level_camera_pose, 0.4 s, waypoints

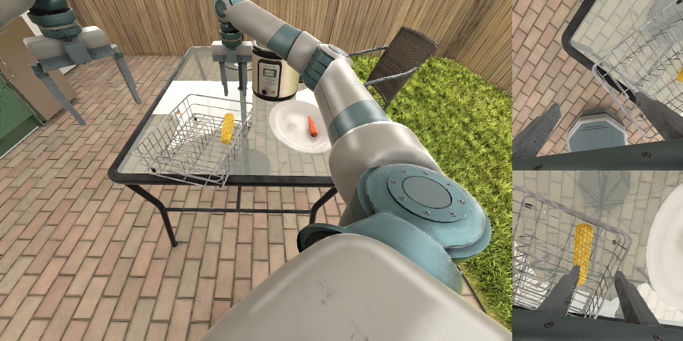R -78 384 730, -1 100 0, 100 1 -2, 59. L -377 288 461, 0 100 0, 72 0 70, 128. Camera 596, 0 76 65, 100 0 0
R480596433499600500600501498059 L406572365500600500572500570128

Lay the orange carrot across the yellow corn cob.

R525600436500600500600500498056
